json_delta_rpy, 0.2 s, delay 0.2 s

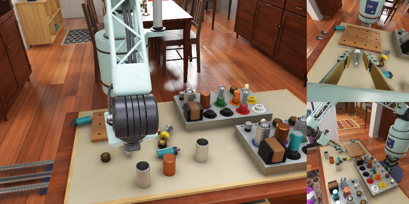R 774 -38 84, -71 -6 -70, -8 100 0, 44. Base. Camera 1453 -40 617, -85 12 -52, 16 99 -3

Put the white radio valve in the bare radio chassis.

{"arm": {"position": {"x": 0.4, "y": -0.9, "z": -10.2}}}
